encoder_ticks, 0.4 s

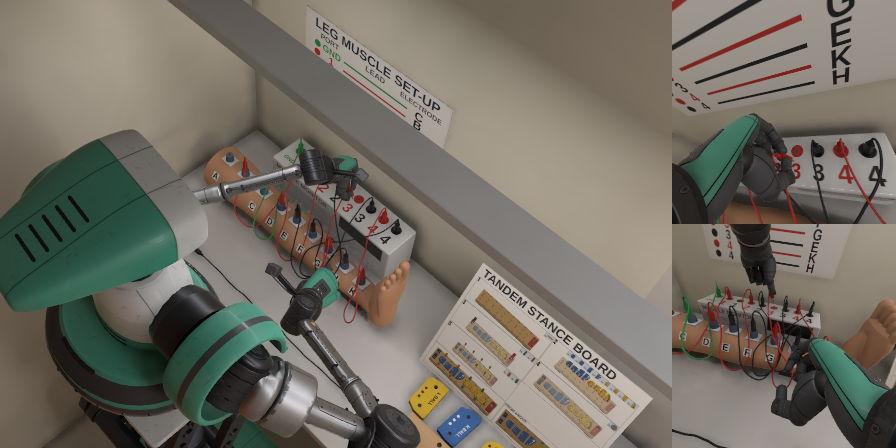R joints 42 50 -88 123 -6 -52 113, 373 -20 955, 13 50 -86, 99 -7 11, 11, tips 17 28 106, 17 66 107, 6 44 74, -10 40 66, -21 39 59. L joints 37 11 -37 82 3 -75 66, 601 72 1008, 13 -21 -97, -90 -43 -3, 1, tips 18 -33 107, 18 -54 110, 7 -45 63, -10 -42 56, -22 -42 51. Torso joints 418. Base. Camera -264 -632 2420, 44 38 -81, 71 -70 6
2525,2620,1051,3450,1985,1456,3331,11,17,28,106,17,66,107,6,44,74,-10,40,66,-21,39,59,2472,2174,1621,2981,2078,1189,2797,1,18,-33,107,18,-54,110,7,-45,63,-10,-42,56,-22,-42,51,418,0,0,2048

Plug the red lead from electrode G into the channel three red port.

2526,2621,1051,3452,1987,1455,3330,11,17,28,106,18,66,107,6,44,74,-10,40,65,-21,40,58,2619,2042,1578,2706,1993,1085,2889,0,21,-55,92,24,-31,91,6,-45,63,-10,-43,56,-21,-41,51,417,0,0,2048
